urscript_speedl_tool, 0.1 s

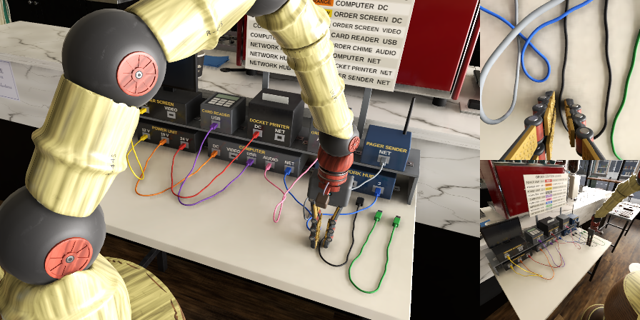R 221 663 762, 0 100 0, 93 0 -37, 13. Base. Camera 682, 2 51 86, 100 -3 0

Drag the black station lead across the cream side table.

speedl(in_tool([0.000, 0.000, 0.000, 0.00, 0.00, 0.00]), a=5)
rq_move(254)
set_base([0.000, 0.000, 0.00])
